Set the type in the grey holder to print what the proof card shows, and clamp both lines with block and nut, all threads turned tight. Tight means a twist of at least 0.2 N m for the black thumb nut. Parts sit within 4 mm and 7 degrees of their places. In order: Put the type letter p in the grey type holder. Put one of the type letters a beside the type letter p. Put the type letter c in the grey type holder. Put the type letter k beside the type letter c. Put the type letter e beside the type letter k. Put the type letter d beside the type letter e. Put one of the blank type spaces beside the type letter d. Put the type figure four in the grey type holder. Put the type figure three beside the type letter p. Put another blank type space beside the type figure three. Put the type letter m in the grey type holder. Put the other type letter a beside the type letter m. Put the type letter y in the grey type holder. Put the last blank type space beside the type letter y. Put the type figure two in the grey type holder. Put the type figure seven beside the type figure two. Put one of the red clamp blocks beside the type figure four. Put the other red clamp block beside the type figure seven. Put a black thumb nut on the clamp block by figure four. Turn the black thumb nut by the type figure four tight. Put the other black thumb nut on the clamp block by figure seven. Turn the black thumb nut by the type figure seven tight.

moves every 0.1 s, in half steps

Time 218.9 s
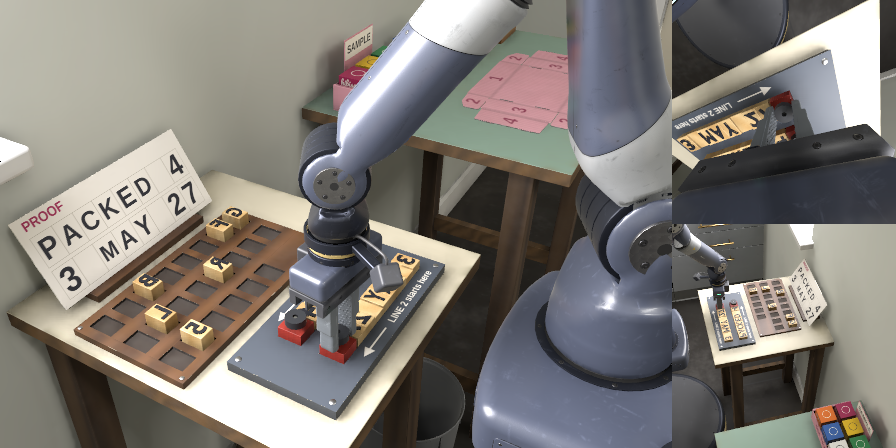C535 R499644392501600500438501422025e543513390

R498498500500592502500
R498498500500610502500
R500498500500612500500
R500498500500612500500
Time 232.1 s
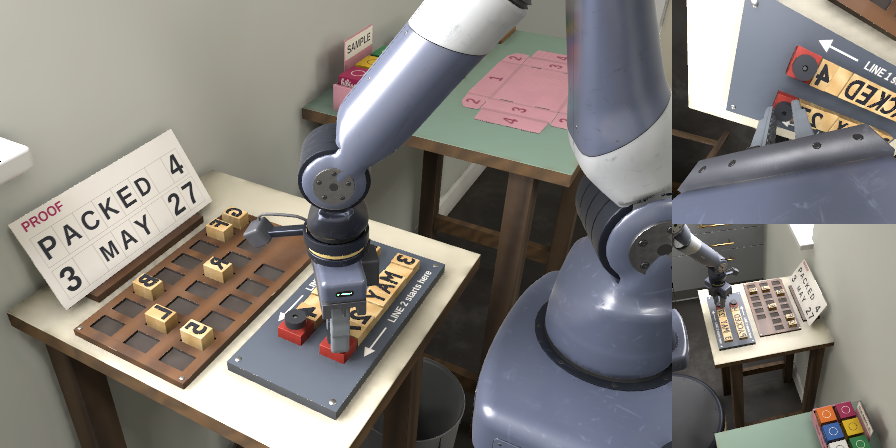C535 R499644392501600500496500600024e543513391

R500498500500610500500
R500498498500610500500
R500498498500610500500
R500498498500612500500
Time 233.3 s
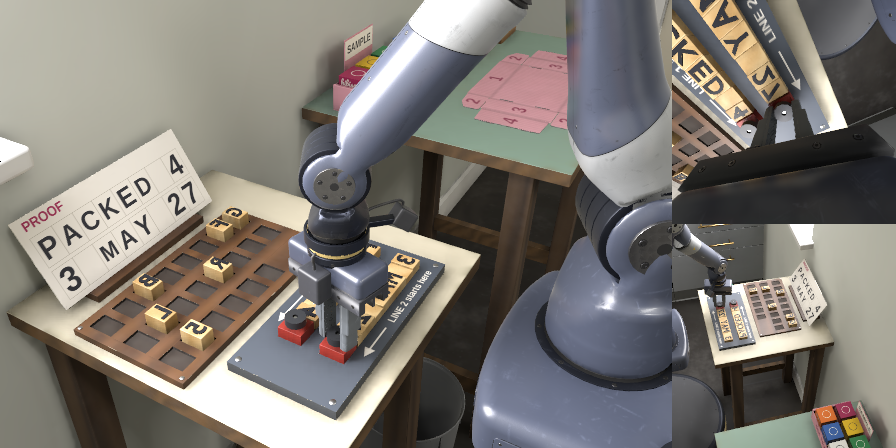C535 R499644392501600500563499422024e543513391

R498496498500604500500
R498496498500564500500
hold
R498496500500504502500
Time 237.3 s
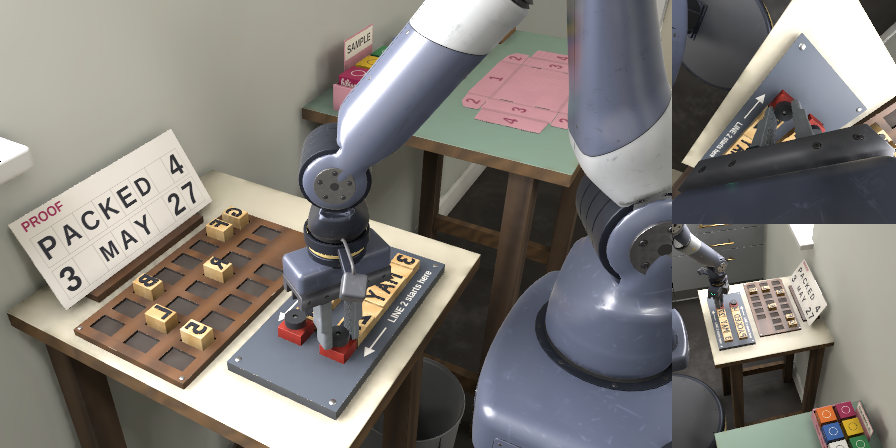C535 R499644392501600500407501462024e543513390

R500500500500610500500
R500500500500608500500
R500500500500606502500
R500500500500608502500
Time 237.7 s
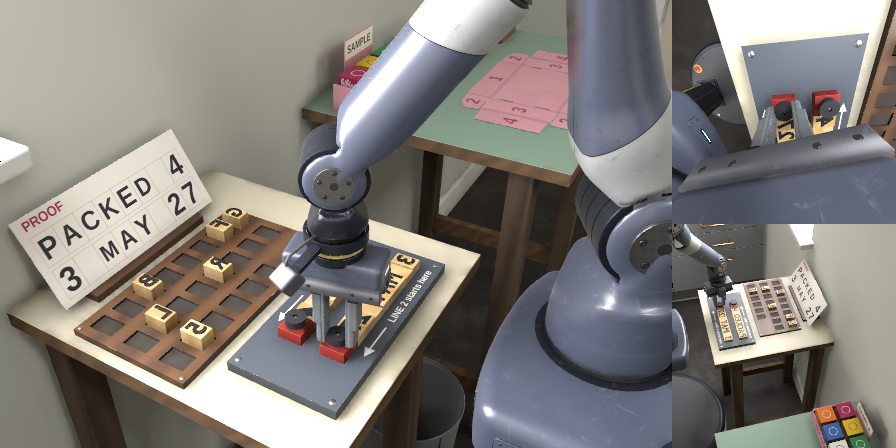C535 R499644392501600500409501542024e543513390

R500500500500606500500
R500500500500606500500
R500500500500606500500
R500500500500608500500
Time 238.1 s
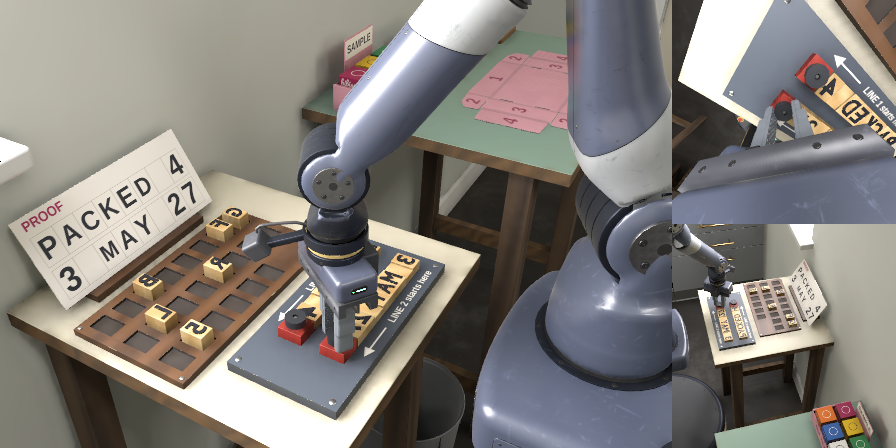C535 R499644392501600500468500595024e543513390

R500498500500606502500
R502498500500606502500
R500498498500606500500
R500498498500606500500
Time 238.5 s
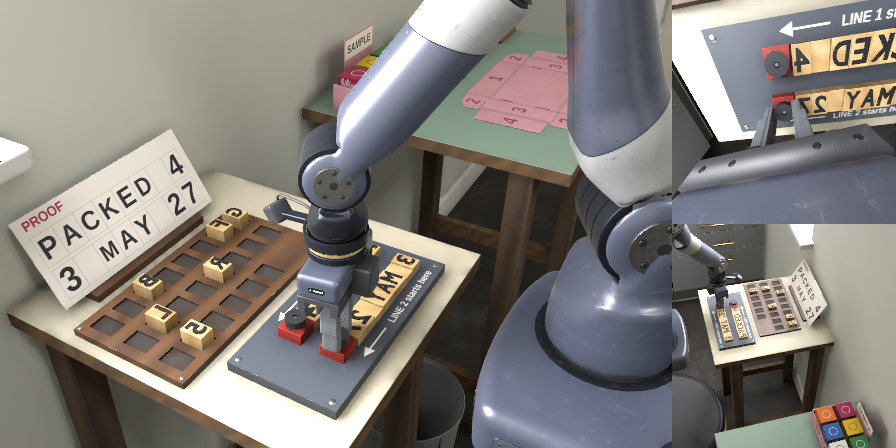C535 R499644392501600500546500589024e543513391

R500498498500606500500
R500498498500606500500
R500498498500606500500
R500498498500598502500
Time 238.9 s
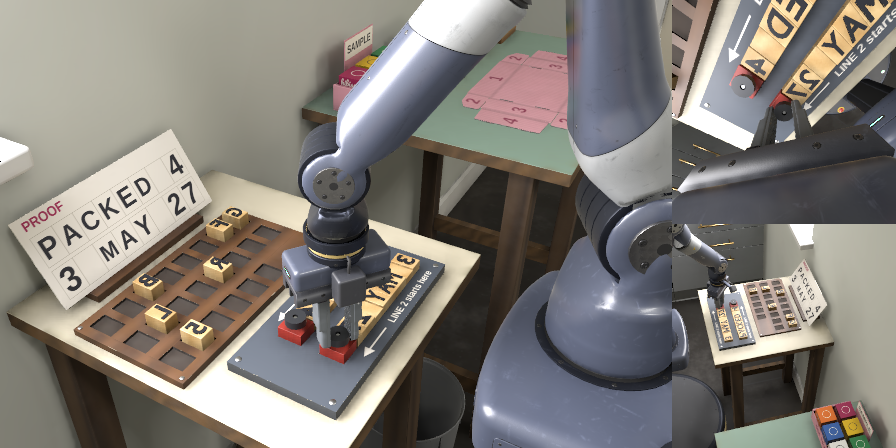C535 R499644392501600500596499528024e543513391

R500498498500562502500
hold
hold
hold
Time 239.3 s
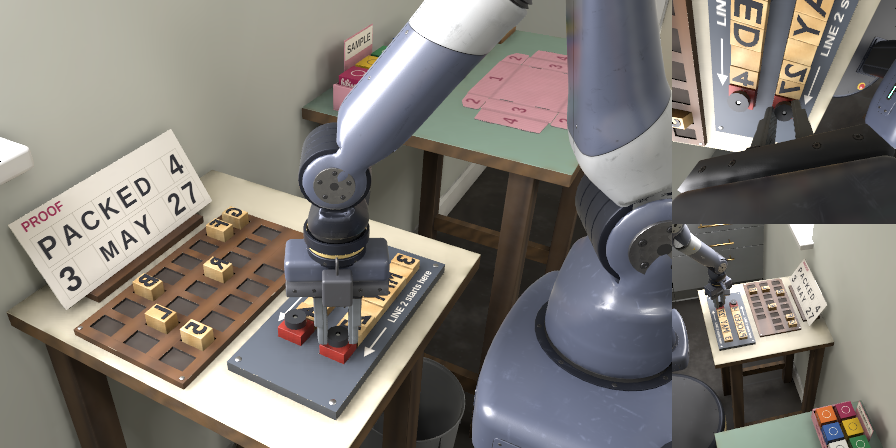C535 R499644392501600500600499501024e543513391

R500498498500538500500
R500498498500578500500
R498498498500590502500
R498498498500592502500
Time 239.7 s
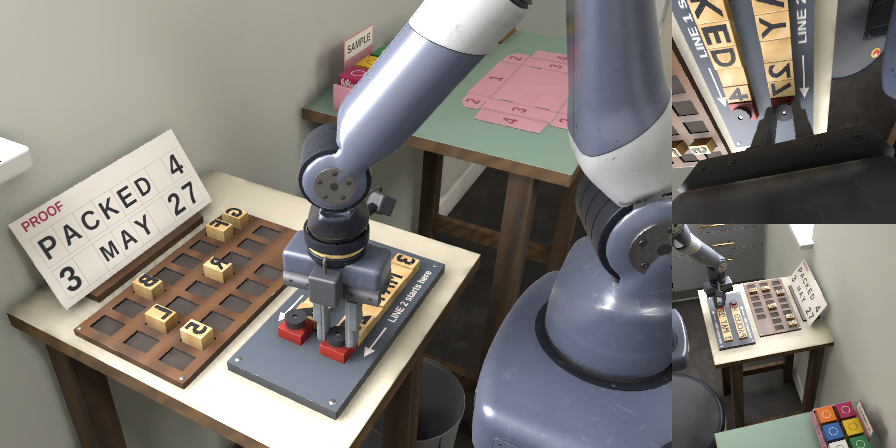C535 R499644392501600500590499457024e543513390

R498498498500592502500
R498498498500588502500
R498498498500556502500
R502498500500522500500
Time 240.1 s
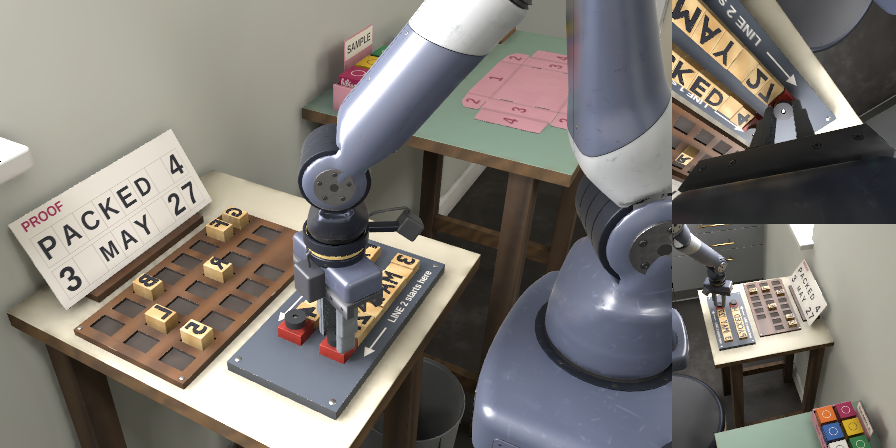C535 R499644392500600500553500415026e543513390

hold
hold
R502498500500502500510
R502498500500502500508
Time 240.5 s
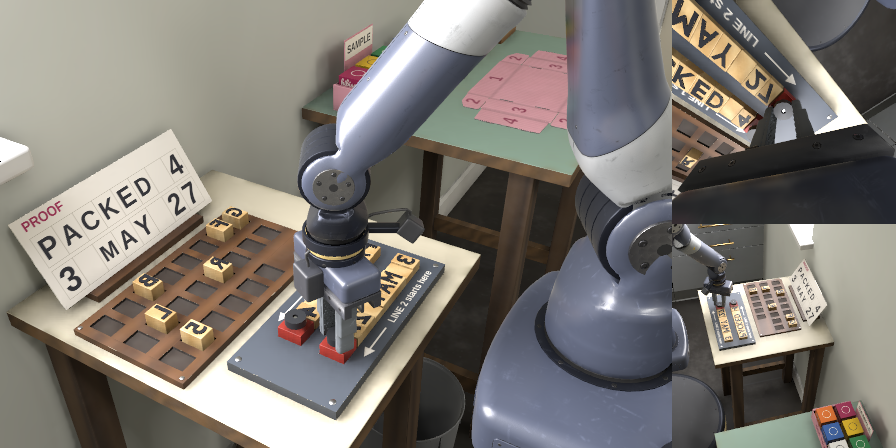C535 R499644392501600500551500414026e543513390

hold
hold
R502496500500500500526
R502474500
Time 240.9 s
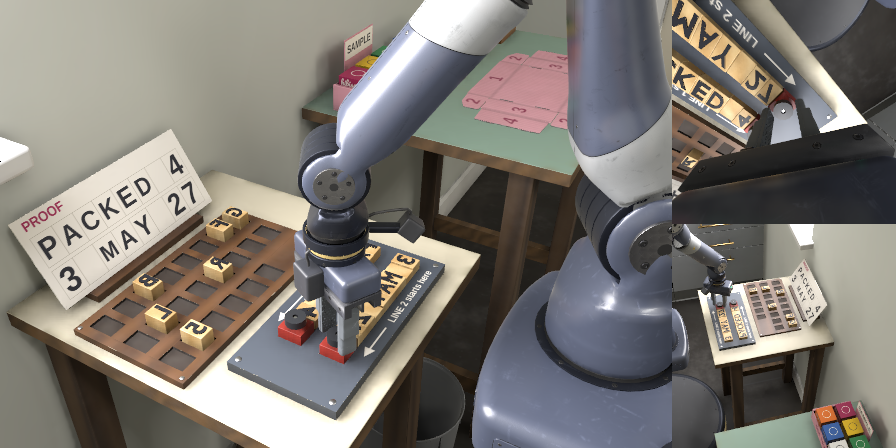C535 R499644392501600500551500414039e543513390

R502450502
R499436504
R495432505
R482424506
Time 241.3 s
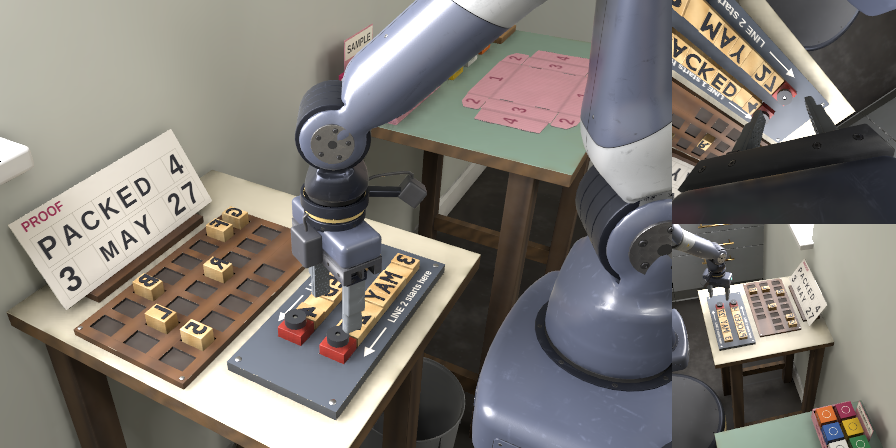C535 R498633392501600500551500414060e555510390

R471416510
R467420511
R471432512
R478452510
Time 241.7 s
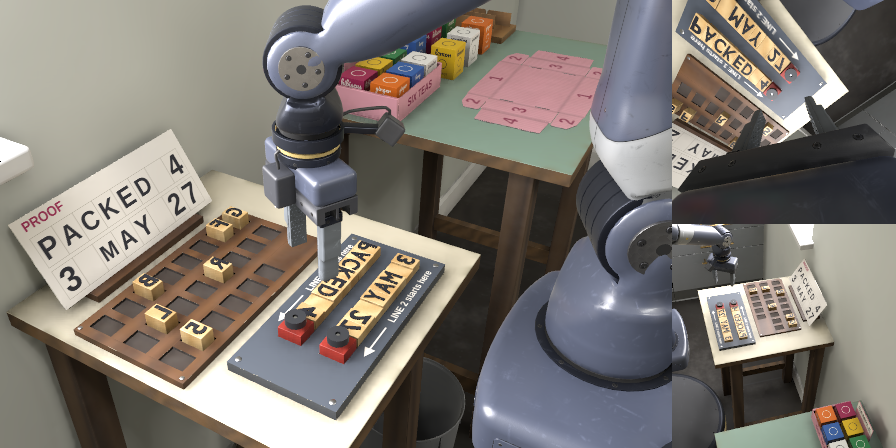C535 R491614394501600500551500414060e561508390

R485468505
R493486503
R500496502
hold
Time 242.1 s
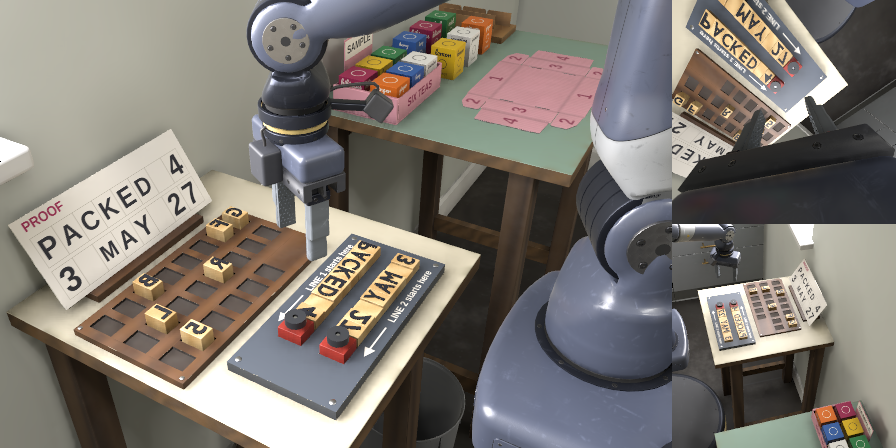C535 R489610395501600500551500414060e561508390

hold
hold
hold
hold
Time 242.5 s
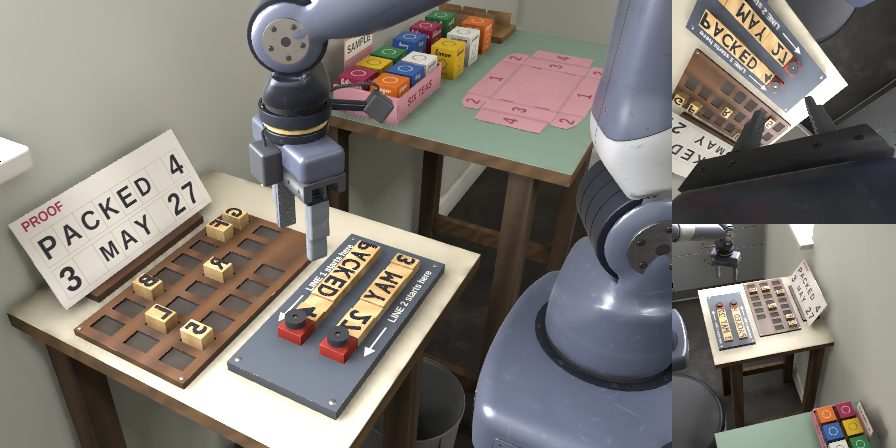C535 R489610395501600500551500414060e561508390

hold
hold
hold
hold
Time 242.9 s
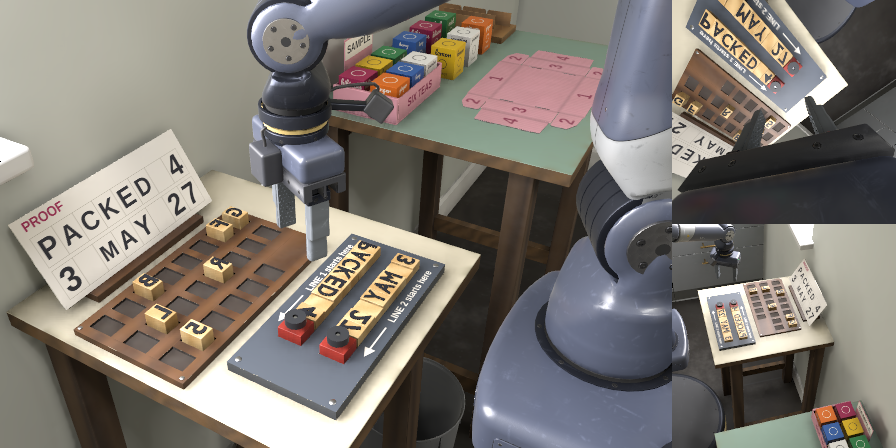C535 R489610395501600500551500414060e561508390

done
